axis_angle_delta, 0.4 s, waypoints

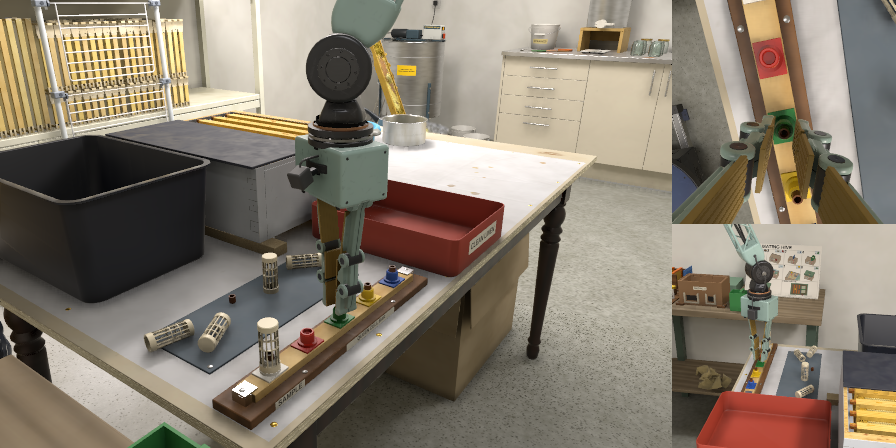R 666 409 835, 0 0 -100, 95 -31 0, 22. Camera 219 1003 1250, 56 -74 -37, -79 -61 0

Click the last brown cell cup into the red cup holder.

position: 6.1 1.0 2.3; rotation: 0.54 -0.84 -0.11 0.1
